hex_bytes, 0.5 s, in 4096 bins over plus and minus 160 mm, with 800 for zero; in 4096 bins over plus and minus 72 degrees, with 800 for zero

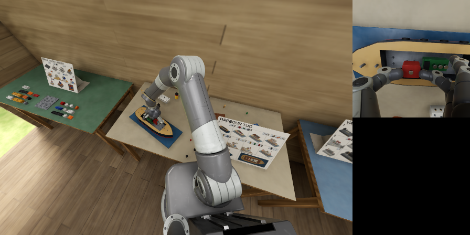R -163 834 550, 0 100 0, -78 0 63, 32, tips 0 -29 158, 30 95 176, 0 26 161, -30 94 177. Base. Camera 926, 0 82 57, 100 0 0

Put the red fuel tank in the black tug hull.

8057F2838800800800E39800800800800800800800800800800800800800800800
